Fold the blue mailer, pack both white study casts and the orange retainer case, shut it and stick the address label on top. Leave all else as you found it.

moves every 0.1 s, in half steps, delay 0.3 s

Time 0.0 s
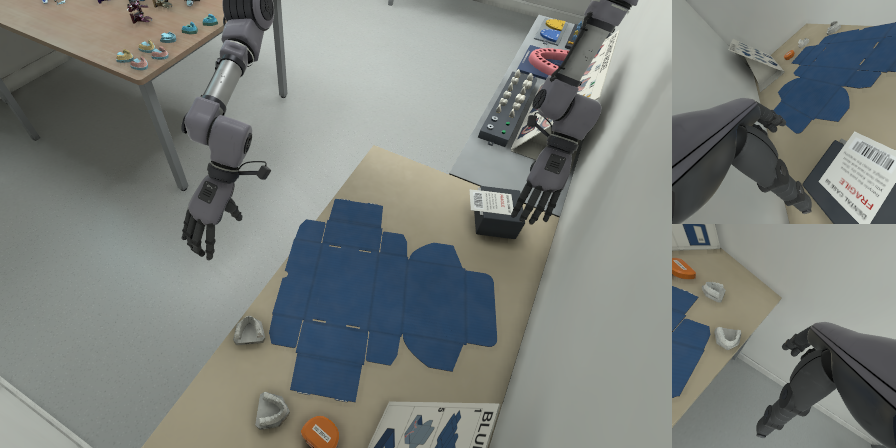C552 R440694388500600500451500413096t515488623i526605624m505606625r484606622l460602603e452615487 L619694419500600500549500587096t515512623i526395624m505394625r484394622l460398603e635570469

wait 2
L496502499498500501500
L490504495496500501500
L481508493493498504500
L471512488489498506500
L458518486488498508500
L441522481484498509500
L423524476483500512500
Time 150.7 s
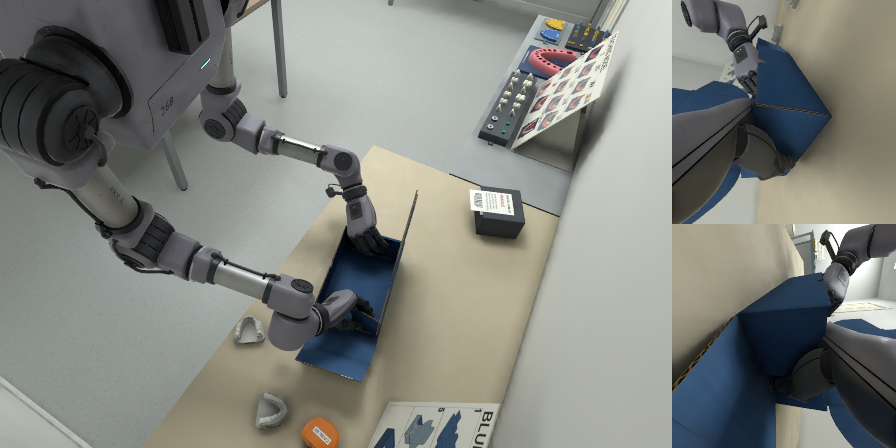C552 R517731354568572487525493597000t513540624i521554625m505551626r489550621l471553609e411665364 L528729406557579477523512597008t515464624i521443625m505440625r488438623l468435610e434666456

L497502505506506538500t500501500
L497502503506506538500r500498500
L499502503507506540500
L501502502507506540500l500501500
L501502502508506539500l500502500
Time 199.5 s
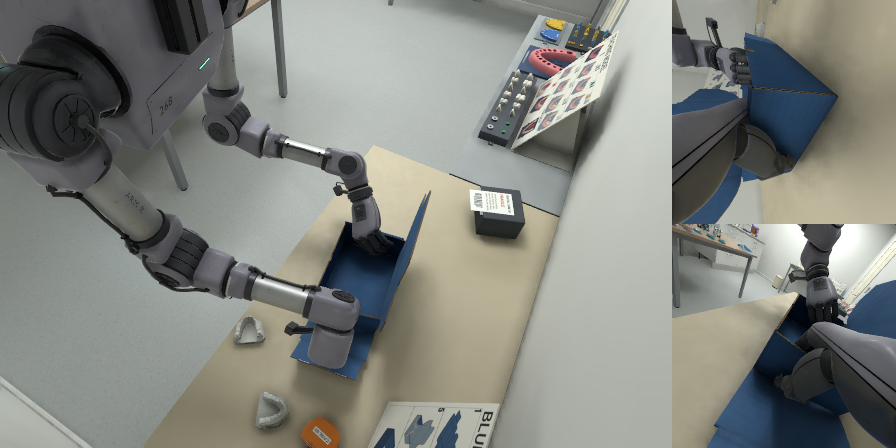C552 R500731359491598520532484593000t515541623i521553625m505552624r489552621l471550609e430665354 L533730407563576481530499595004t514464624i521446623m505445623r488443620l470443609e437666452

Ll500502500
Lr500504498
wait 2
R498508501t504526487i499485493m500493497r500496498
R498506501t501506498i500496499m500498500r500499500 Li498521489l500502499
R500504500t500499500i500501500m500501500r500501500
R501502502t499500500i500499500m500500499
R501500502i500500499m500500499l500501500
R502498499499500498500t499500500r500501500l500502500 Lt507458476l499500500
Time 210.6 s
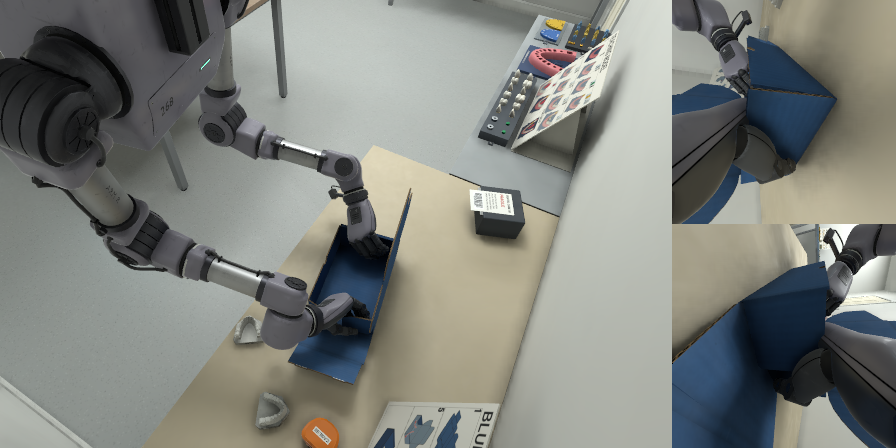C552 R515731351567572481531497595001t515537623i521553625m505554625r489555622l470556609e408665366 L530730405562576479529503596014t513469625i522440625m505440625r488441622l469438609e435666452

R481444512524498517500t500494501i501506500m500505500r500505500l499506501
R483444506526498521500t500495501i500504501m500504501r500504500l499505501 Lt499500500
R485446500524496522500t500493501i501507501m500507501r499507500l498508500 Lt499500501
R485448499522494522500t500497500i500503500m500502500r500502500l499503500
R485448499521494525500t500496500i500504500m500504500r500504500l499504500
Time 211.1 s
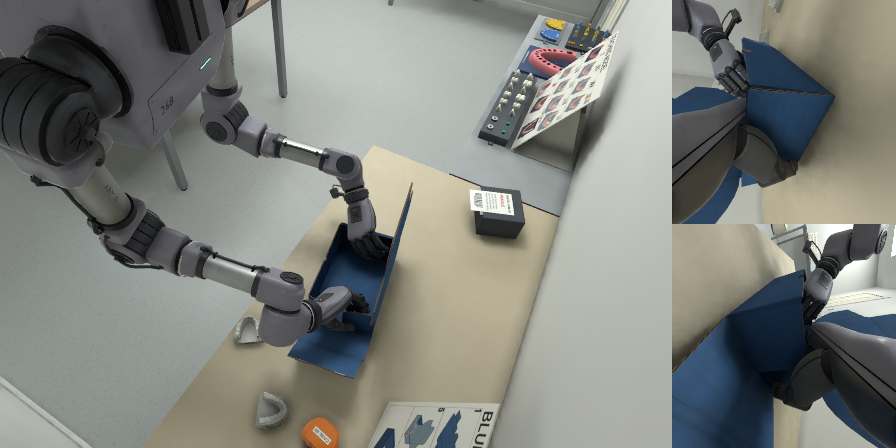C552 R512723353562578489531489595017t515530623i522562625m505562625r488563621l469563609e407664366 L530730405561575476532504595021t516471624i522435625m505436625r488435622l468435609e436666453

R485454492521494525500t500499500i500501500m500501500r500501500l500501500
R478468465524492524500t500495500i500505500m500505500r500505500l499504500
R468484435527490525500t500498500i500502500m500502500r500502500l500501500
R462492415527488525500t500496500i500505500m500505500r500504500l499504500
R461494412529488524500t500499500i500502500m500502500r500502500l500501500
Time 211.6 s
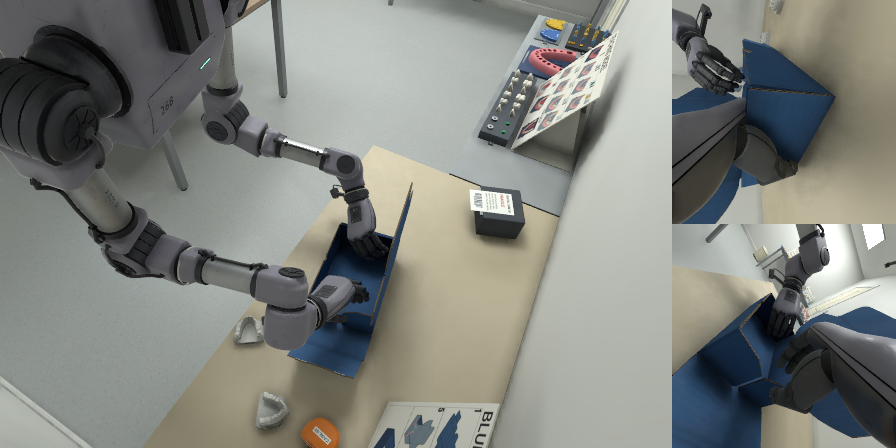C552 R508710353545589507530477593029t515524624i522568625m505569625r487569621l467571610e409666359 L530730405561575476532504595021t515472625i522435625m505436625r488435622l468435609e436666453

R460498408529488524500t500497500i500504500m500504500r500504500l499503500
R461500405526490521500t500499500i500501500m500501500r500502500l500501500
R462508401524492515500t500497500i500503500m500502500r500503500l499502500
R461518399520494508500
R462532403516498503500
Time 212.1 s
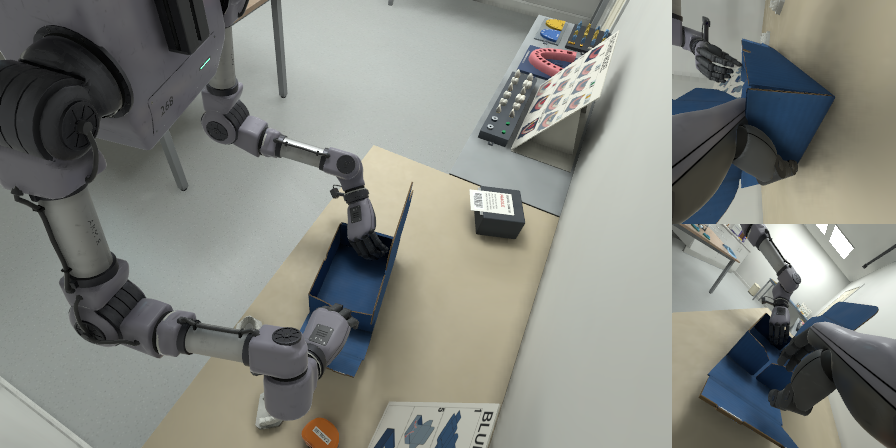C552 R499707334524592532528462588038t515521624i523573625m505573625r487573621l466574610e409663323 L530730405561575475532505594021t515472625i522435625m505436625r488435622l468435609e436666453

R469546416513500500500m500501500 Lt500499500
R478570446512500498500
R491582480511500496500
R497564505510500497500
R496534508
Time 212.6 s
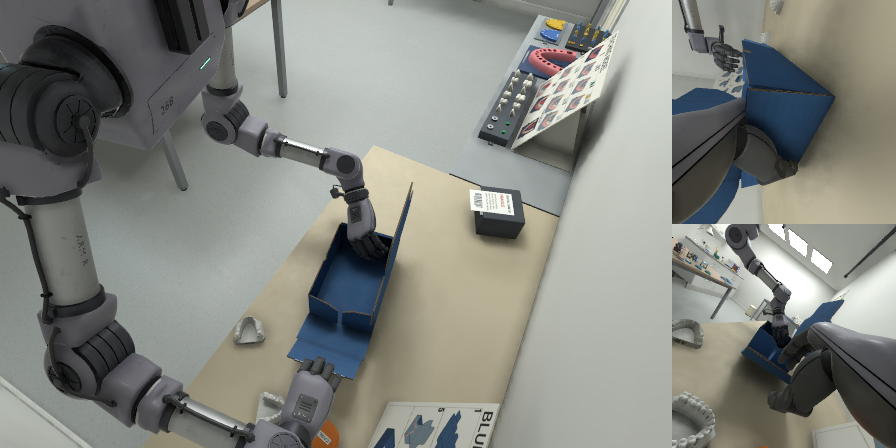C552 R490712310516586548527450582043t515518624i523576625m505575626r487576621l466576610e414654303 L529730405561575475532504594021t515472625i522435625m505436625r488435622l468435609e436666453

R494512502
hold
hold
hold
hold
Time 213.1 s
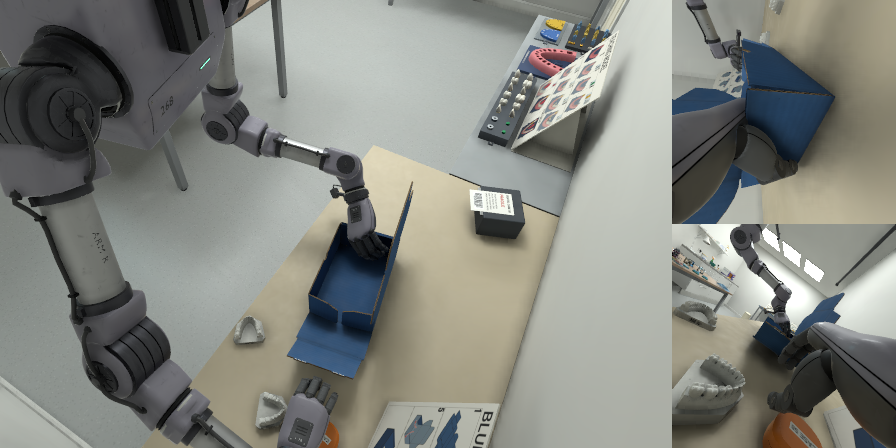C552 R489724308518583553526444578043t515518624i523576625m505576626r487576621l466576610e426654304 L530730405561575475532504595021t515471625i522435625m505436625r488435622l468435609e436666453

Lt499499499
R496502501
R496504499
hold
Lt500499500
R496500501
hold
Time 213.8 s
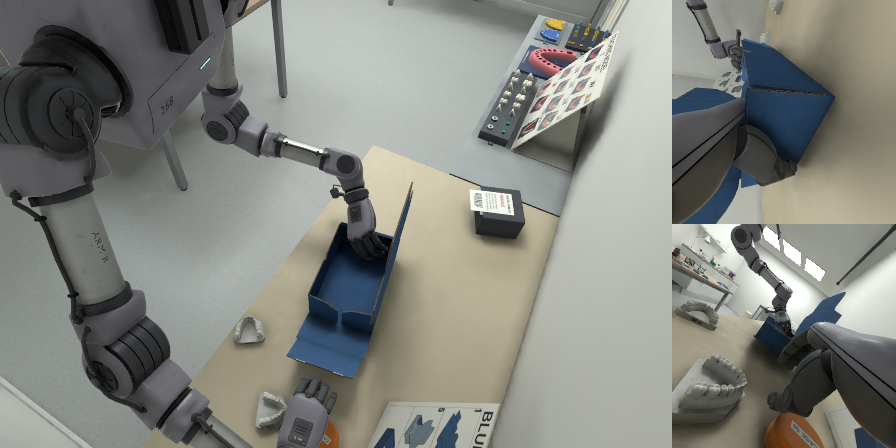C552 R489724308518583553526444579043t515518624i523576625m505576626r487576621l466576610e426654304 L530730405561575476532504595021t514471624i522435625m505436625r488435622l468435609e436666453

R500502519502500499500l500501500 L492518502499502492500t501499500r500502500l500502500
R506504553506500498500 L492518502503504491500t501494499i500503500m500502500r500505500l501505500
R512490578506502498500t500498500i500502500m500503500r500502500l499503500 L492518501505504488500t502486496i499506498m500504499
R517466579504502499500 L492518501506504487500t502477492i499511497m500506498
R518446568t500497500i500503500m500504499r500503500l499503500 Lt503475490i499511496m500506497
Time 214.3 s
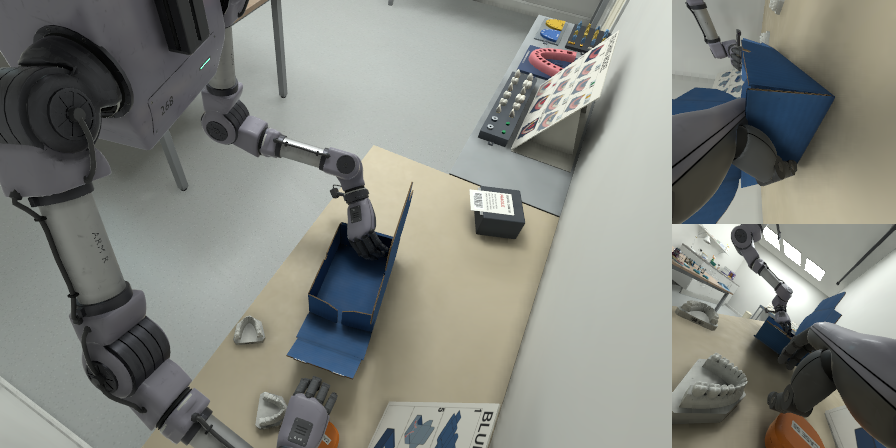C552 R489724308518583553526444579043t515518624i523576625m505576626r487576621l466576610e425654305 L530730405561575476532504595021t514471624i522435625m505436625r488435622l468435609e436666453

R520436563t500496500i500503500r500503500l499503500 L491516497499502492500t502484494i499506498m500504498r500501500
R521442565i500503500m500503500r500503500 Lt501493498i500503499m500501500r500502500l500502500
R521454567t500495500i500504500m500505500r500504500l499504500 L494516500498502492500t501495499i500502500m500500501
R521470567t500498500m500505501l500502500 L494516500t501497499i500501500m500499501
R521482567t500495500i500505500m500508500r500505500l499504500 Lt500499500i500499501
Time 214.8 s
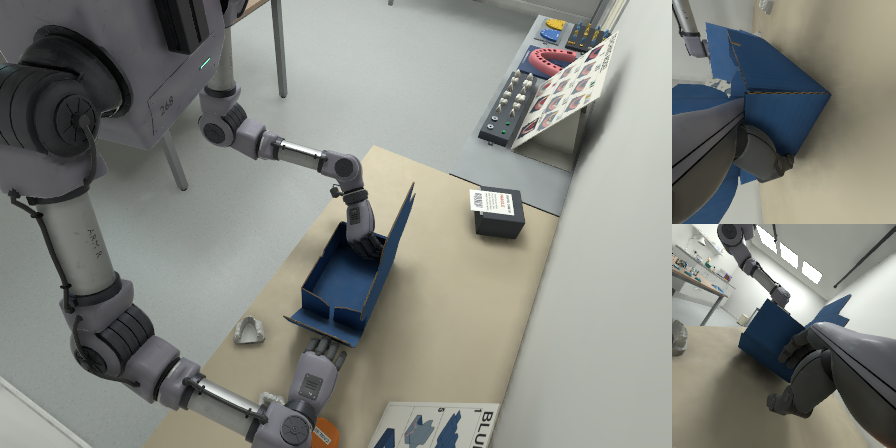C552 R494715328519581555526442577049t515515624i523579625m505579625r486579621l465580610e415660313 L529731405563575480534497594005t515461622i522441624m505441623r488440622l469440609e435666450

R521492567t500498500i500502500m500505500r500502500l500501500 Lt500501501i500498501m500499501
R521502567t500495500i500505500m500508500r500504500l499504500 Lt500502501m500498501
R520512563498500501500t500498500i500501500m500505500r500501500l500501500 Lt500503501i500497501
R518524555490500503500t500496500i500504500m500508500r500505500l500501500 Lt500503500
R513534546481500506500t500498500i500502500m500505501r500502500l500501500 Li500497501
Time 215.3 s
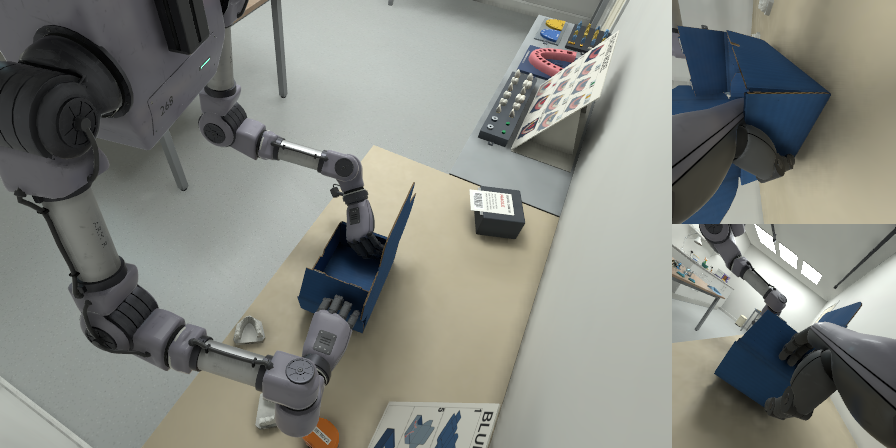C552 R500707344519581555526441577060t515509624i524584625m505585625r486585621l464585610e415664325 L529731405563575479535497594008t515463623i522441624m505440625r488442622l470441609e435666451

R510544537471500509500t501495500i500505500m500507501r500505500l499506498 Lt500502500
R506544525466500513500t501498500i500502500m500502501r500502500l499505498 Li500497501
R507540515466500513500t500498500i500502500m500499500r500502500l499504499 Lr500501500
R506534506470500510500t500502500i500499500m500496500r500498500l500501500 Lt500500501
R507528502475500508500m500496499
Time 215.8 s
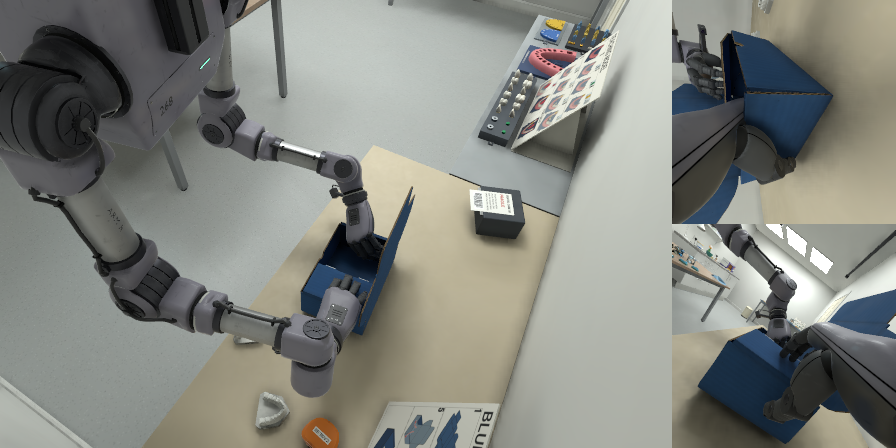C552 R504714357516587546528451583071t515505624i524589625m505593625r485589621l464587610e420666341 L529731404563575480534496594013t515467623i522440624m505438625r488442622l470441609e434666450

R504522501481500506500t500505500m500495500r500495500l501497500 Lt500499500i500498500l500501500
R504518501487500504500m500495500 Lm500501500
R503516501490500503500t500502500i500498500m500500501r500496500l501497500
R503514501490500503500t500507500i500495500m500499500
R501514502492500502500
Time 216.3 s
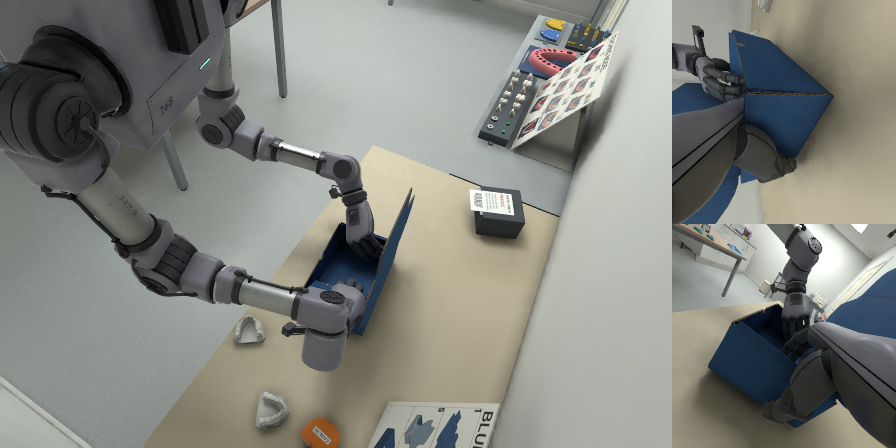C552 R506722358509596526531473591071t515505624i525591625m505591625r485589621l463588609e425666353 L529731404564575481533496594014t515468624i522440625m505438625r488442622l470441609e434666449

R500514500492500502500t500508500i500494500m500497499r500497500l500498500 Lt500501500
R500512500492500502500t500507500i499493501m500496500r500496500l501496500 Li500499501
R500510500494500502500t500507500i499493501m500495500r500496500
R500510500494500502500t500507499i499493500m500495500r500499500l501497500
R500510500494500502500t500508499i499493499m500495500r500499500l501497500
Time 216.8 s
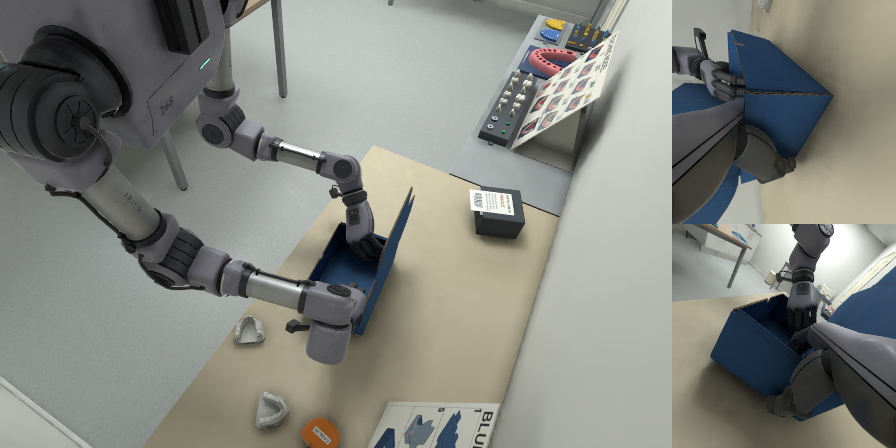C552 R507726357506598518532481593059t515514624i524588625m505588625r486584621l464584610e428665355 L529731405564575481533496594013t515467624i522439624m505439625r488442622l470442609e434666449

R501510502t501508499i499492499m500495500r500498500l501496500
R501508502496500501500t501510499i499491500m500495500l501496500
R501508502496500501500t501511498i499492499m500495499l501497500
R501506502t501512497i499491499m500495499r500498500l501497500
R501508502499500503500t501514497i499491499m500495499l501496500
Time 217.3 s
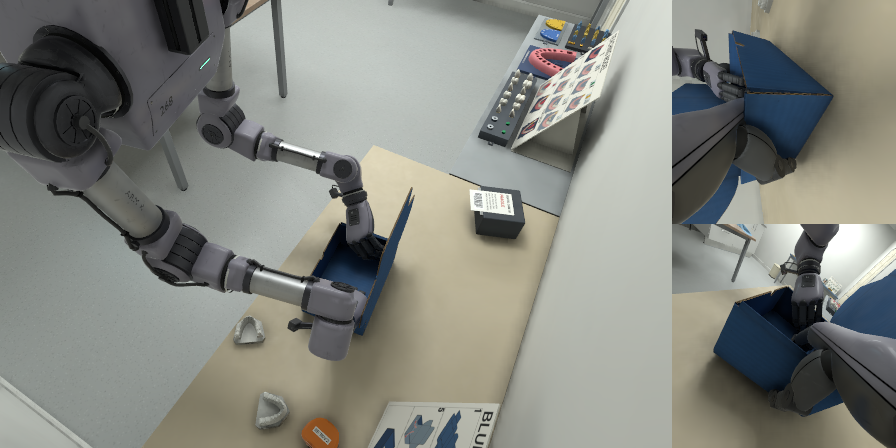C552 R507728357505599513532486594044t515521624i523580625m505581625r486581621l465578610e429665357 L529731404564575481533496594013t515468624i522440625m505439625r488442622l470442609e434666449

R501508502t502514497m500495500r500498500
R501506502t502514497i499491499m500496500r500498500l501497500
R500504500t502515496i499490498m500495499r500498500
R499504498t502516496i499489498m500494499r500497500l501498500
R501506497t502516496i499488497m500494499l500498500
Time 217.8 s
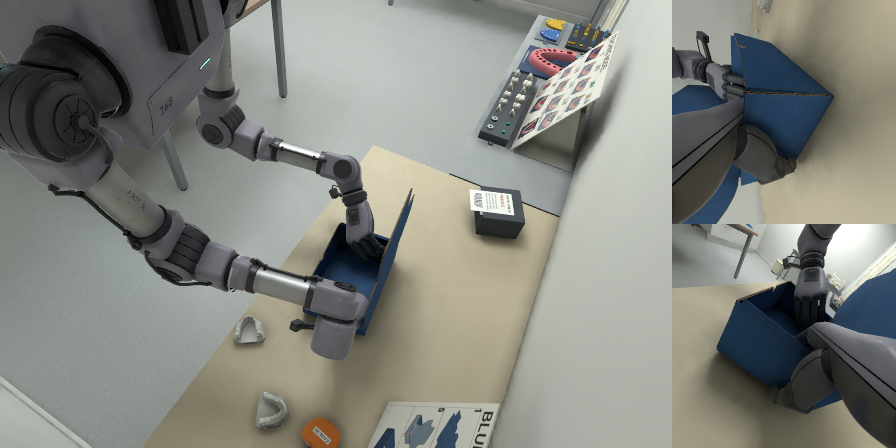C552 R508730356503599510532490594032t515527623i523574625m505575624r486578621l467572610e430664357 L529731405564575481533496594013t515468624i522440625m505439625r488443622l470442609e434666450

Rt503516496i499487497m500494499r500497500l500498500
R501502497t503517495i499486497m500493498r500497500l500498500
R499500498t503517495i499485497m500492498r500497500l500498500
R499500496t503518494i499485496m500492498r500497500l500498500
R499502496502500499500t503519493i499486496m500493498r500497499l500498500
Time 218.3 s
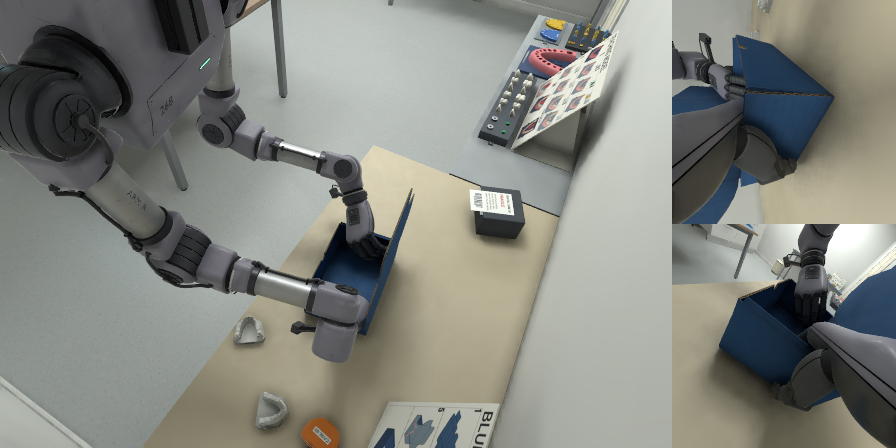C552 R508731355503599510532490594025t514532622i523572625m505572625r487575621l467570610e431664356 L529731405564575481534496594014t515469624i522440625m505439625r488443622l470442609e434666450

R499502496504500499500t503520493i499485496m500493498r500497499l501497500
R499500498m500493498r500497500
R500500500500500500500t503519493i499485496m500493498r500498500
R501500502496500501500t503520492i499484495m500492498r500498500l500498500
R499502504494500502500t503521491i499483494m500491497r500497500
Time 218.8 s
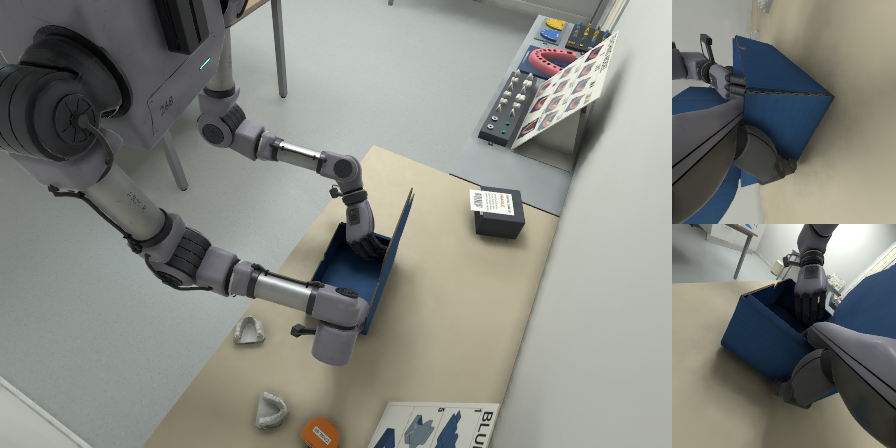C552 R508731354503599511532489594016t515537621i522567625m505567624r487570621l468567610e431665354 L529731405564575480534496594014t515469624i522440625m505439625r488443622l470442609e434666450

R499502504494500502500t503521491i499483494l500498500
R499502504496500501500t504522490i499483494m500491497r500497500l500498500
Rt504524489i499483494r500497499
R499500504499500503500t504525489i499482494m500491497r500497499l500498500
Rt504526487i499482493m500491496r500497500
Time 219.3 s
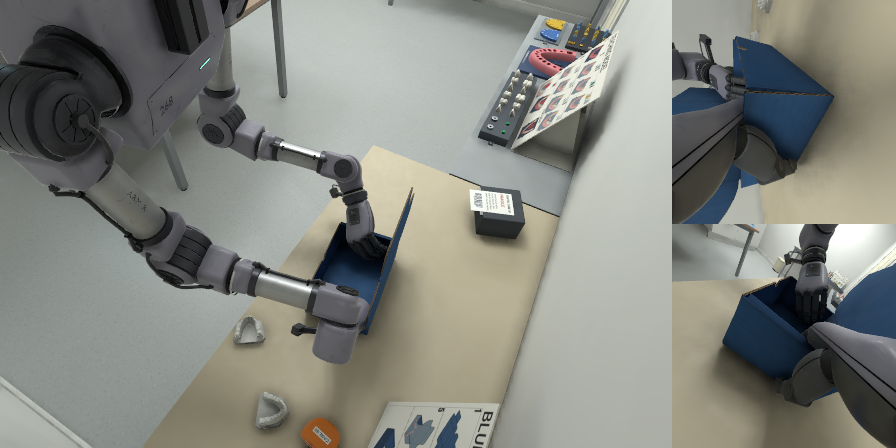C552 R508731354503600508532492594010t514539621i522564624m505564624r488566621l468564610e431664356 L529731405564575480534496594015t515469624i522440625m505439625r488443622l470442609e434666450

R499500504500500500500t505527487i499481493m500490496r500498500l500498500
Rt505529486i498480493m500490496r500498500l500498500
Rt505529485i498480492r500497499
Rt506530484i498480492m500489495r500497499l500496499
hold
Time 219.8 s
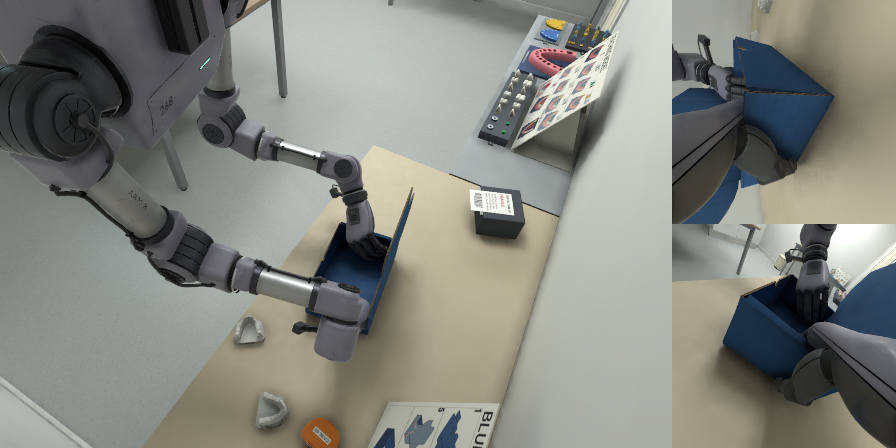C552 R508731354502600506532493594007t514540622i522562624m505562624r488563621l469562610e432664356 L529731405564575480534496594015t515470624i522440625m505439625r488443622l470442609e434666450

Rt506532482i498480491l500497499
Rr500498500l499498499
Rl499498500
Rt507531483r500498500l499498500
Rr500497499l498499500
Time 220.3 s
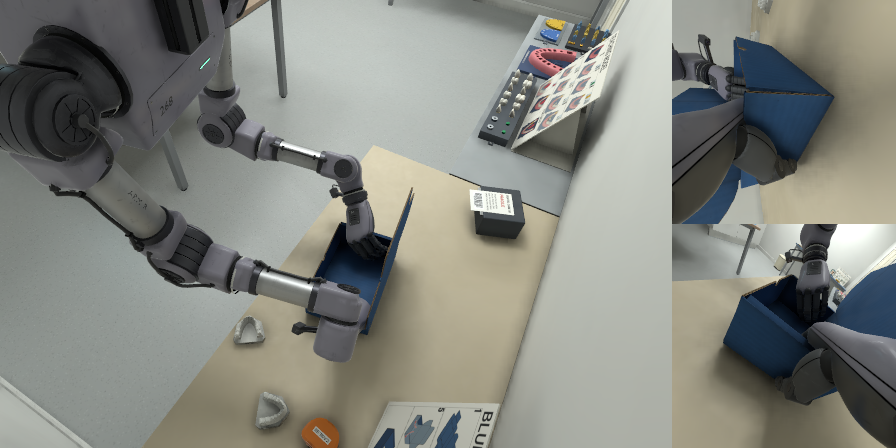C552 R508731353502600506532493594004t514541622i522560624m505560624r488561620l469560609e432664356 L529731405563575480534496594015t515470624i522440625m505439625r488443622l470442609e434666450

Rl498497499 L494516500
R503500501r500497499l498497499 L497516497 B498502500
R505500496l498498500 L499516492 B496505499
R508500491l497499500 L500516487 B494507498
R509502489l497499500 L503516484 B493509498
R510502484i499482492l497498499 L504516480496500495500 B492510498
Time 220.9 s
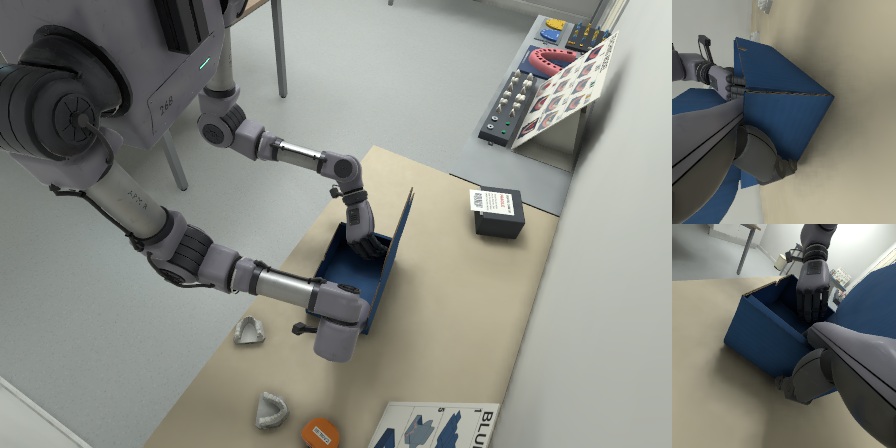C552 R508731353502600506532494594003t514541622i522560624m505560624r488560620l469559609e432664356 L529731405563575480534496594015t515470624i522440625m505439625r488443622l470442609e434666450

R511500482502498499500r500497499l497498499 L506516479 B491511498
R513500481t507530483l497498500 L505516477 B490512498
R513500481l497499500 L505516477 B490512497
R512502484500500500500l496499500 L504516480 B491511497
R509502489l496499500 L503516484 B492509498
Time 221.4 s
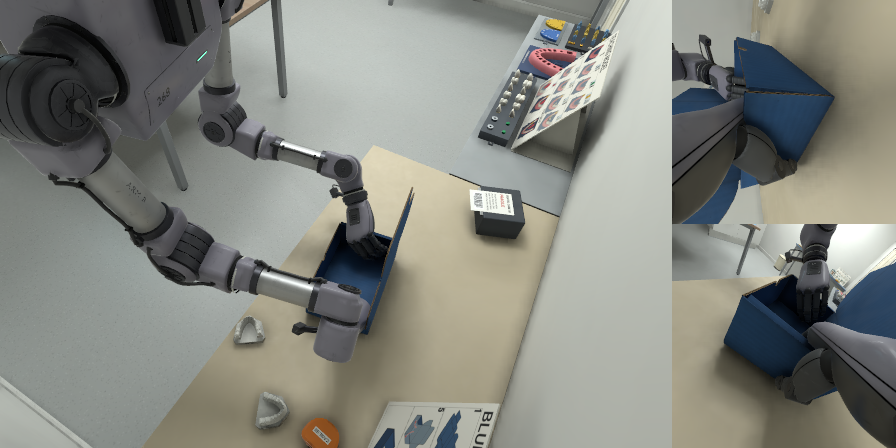C552 R508731353502600506532493594003t514541622i522560624m505560624r488560620l469560609e432664357 L529731405563575480534497594016t515470624i522440625m505439625r488443622l470442609e435666451

R508500491l496499500 L500516487496500495500 B494507499
R504500494l496499500 L498516492 B496505499
Rt507530484r500496499l496498500 L497516497
Rl496499500
Rl496499500 L494516500
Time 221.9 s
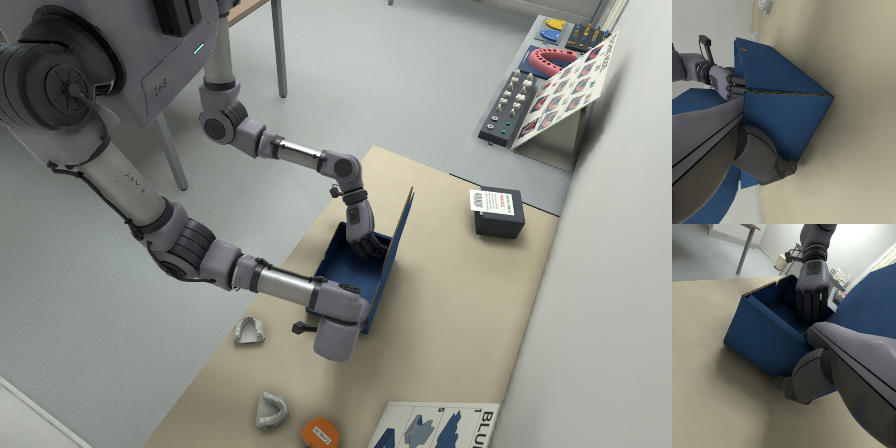C552 R508731354502600506532493594003t514541622i522560624m505560624r488560620l469560609e433663358 L529731405563575480534497594016t515470624i522440625m505439625r488443622l470442609e435665453

Rt507529484l495498500
Rl495498500
Rr500495498l495498500
Rl495498500
Rl495498500
Rl495498500
Rm500490495l495498499
Rl494498499
R498500501499500498500t506525488i499485494m500491496r500496498l494499500 L498500501500500500500
R496500501494504487500t505518493i500489496m500494497r500497499l494501500
R495500504490508476500t504512495i500492497m500495497r500498499l494501500
R494502506488508468500t504509497i500494498m500496498l499502501
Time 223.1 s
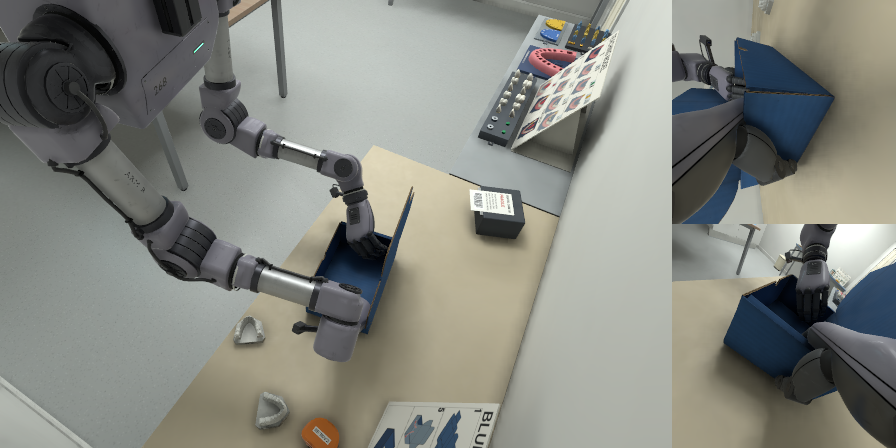C552 R508731354502600507532493594003t515541622i522560624m505560624r488559620l469560608e433663358 L529731405563575480534497594016t515471624i522440625m505439625r488443622l470442609e435665453

R496502506485508467500t503508497i500495498m500497498r500498499l499502501
R497500503485506467500t502507498i500497499m500498499r500499499
R497500503485504467500i500497500m500497499l500499500 Lt500498500i500499500m500498500r499494500l499494500
R496502501485502467500i500498500m500498499r499500500l500499500
R496502501486502469500r500501500 Lm500499500
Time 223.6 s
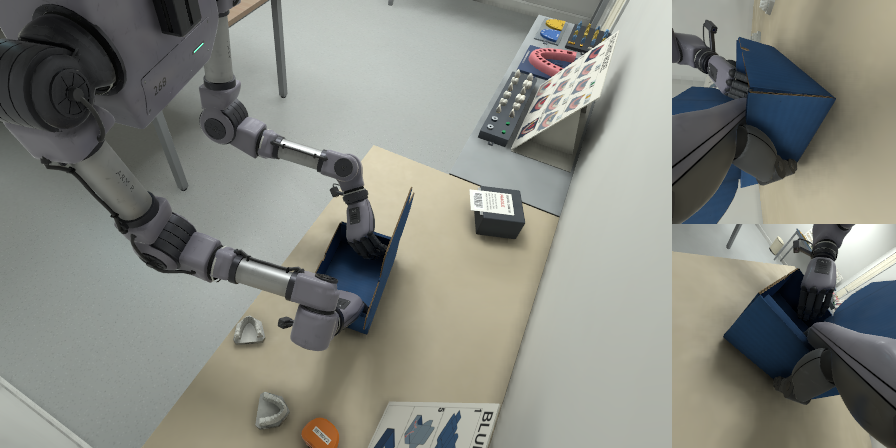C552 R508731354521598498536495593005t516539623i522559624m505560623r488560620l469563609e422665364 L529730405563575480534497594016t515470624i522438625m505439625r488443622l470442609e436665453

R497502499485502467500t500508498m500498500
R498502501487502466500t500507498 Lt500497500
R498504501487502466500t499506498r500501501
R496508501486500471500t499507498m500497499 Lt500496499
R492516501489500480500
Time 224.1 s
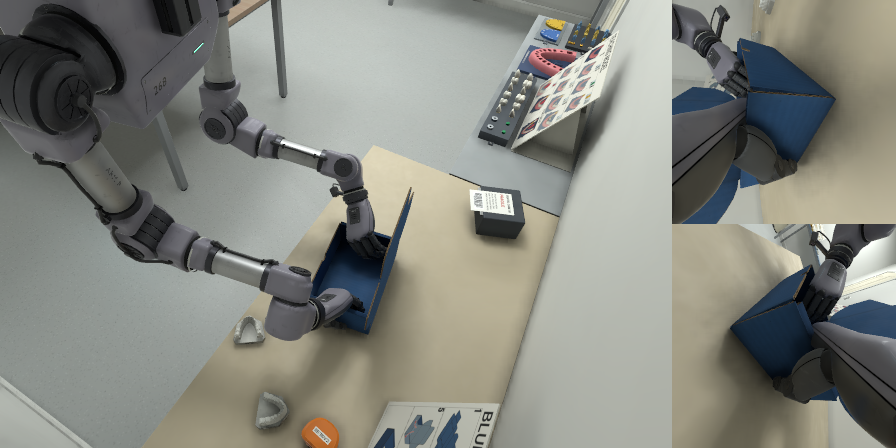C552 R509730354550585484537496593006t516539623i522560625m505560624r488562620l469563609e410666370 L529730405563575480534497594018t515471625i522438625m505438625r488437622l468436609e435665452

R490526503t500509497i500496499m500499500 Lt500496499
R490532501r500499500
R490534501
R488534502 Lt500496499
R489532504497494490500r500499500
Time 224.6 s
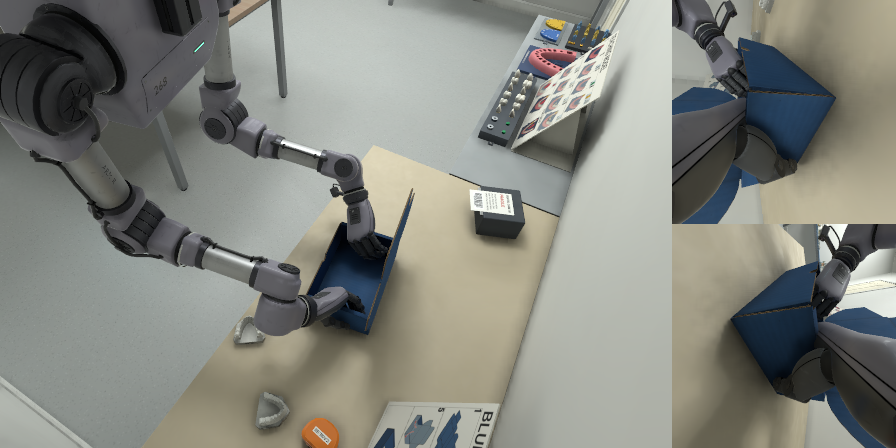C552 R510729354560577477539497592006t515539624i522559624m505560625r488563621l469563609e405666373 L530730405563575480533496594017t515470625i522438625m505438625r488437622l468436609e435665452

Lt500495499
hold
Rr500499500
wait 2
Lm500499500l500499500
R490528501t501506498i500497499 L496502501496502501500i500499500r500499500
Rt500502500i500499500m500499500 Lt500496498
Rt500499500i500501500m500501500r500501500 L496500501i500499500m500499500l500499500
